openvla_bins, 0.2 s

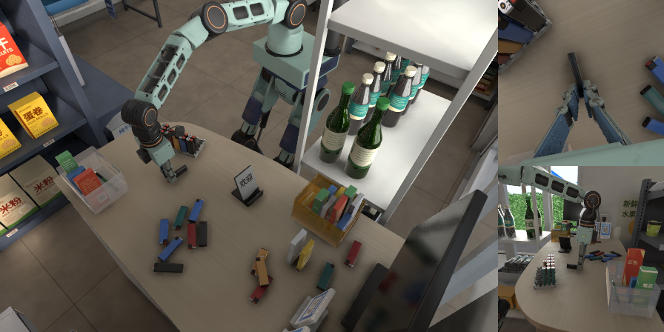R -255 31 1057, 7 58 81, 71 55 -45, 10. Base. Camera 866, 0 -63 -77

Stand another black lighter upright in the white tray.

127 120 119 125 141 141 0 128 128 128
